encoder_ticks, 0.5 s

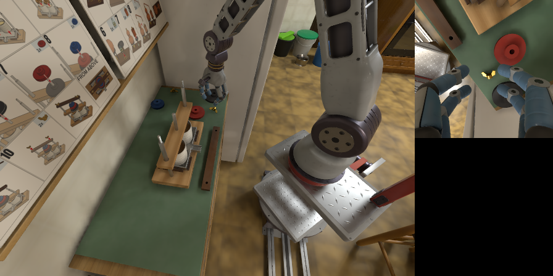R joints 75 25 121 2 31 -7, 387 -454 141, 3 -5 -100, 35 -93 6, 43, tips 19 -30 147, 18 29 146, -18 30 147, -18 -29 146. Torso joints 454. Base. Camera 742 96 688, -31 -53 -79, -86 51 0
2901,2330,3430,2073,2395,1963,43,19,-30,147,18,29,146,-18,30,147,-18,-29,146,454,0,0,2048

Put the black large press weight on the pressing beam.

2998,2470,3280,2059,2423,1988,43,19,-29,147,18,29,146,-18,30,146,-18,-30,146,454,0,0,2048
